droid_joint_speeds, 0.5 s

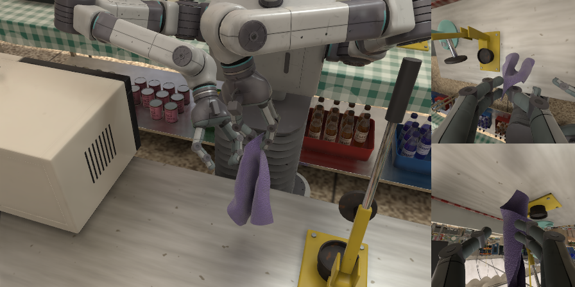R joints 127 44 -101 124 -116 51 141, 553 -1 984, 63 46 -63, -65 75 -11, 38, tips 0 -28 146, 12 27 147, -12 27 146. L joints 142 15 -111 72 -68 107 -45, 590 90 1102, 5 34 -94, -4 -94 -34, 0, tips 0 7 147, 12 -7 148, -12 -6 147. Torso joints 153. Camera 1176 183 1602, -72 -23 -66, -31 95 0

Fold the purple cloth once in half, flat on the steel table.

[-0.03, -0.06, 0.02, 0.02, -0.13, 0.07, 0.17, 0.69, 0.000, 0.000, 0.000, 0.000, 0.000, 0.000, 0.000, 0.000, 0.000, -0.04, -0.01, 0.00, -0.09, 0.08, 0.05, 0.16, 1.00, 0.000, 0.000, 0.000, 0.000, 0.000, 0.000, 0.000, 0.000, 0.000, 0.000]
